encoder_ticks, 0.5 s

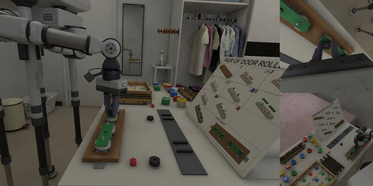R joints 99 100 -95 121 -84 81 131, 563 -260 54, 0 0 -100, -94 35 0, 27. Torso joints 552. Base. Camera 792 -794 274, -22 94 -25, 97 23 4
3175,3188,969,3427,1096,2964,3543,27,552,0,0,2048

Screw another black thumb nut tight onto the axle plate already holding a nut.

3177,3185,970,3429,1093,2965,3479,42,552,0,0,2048
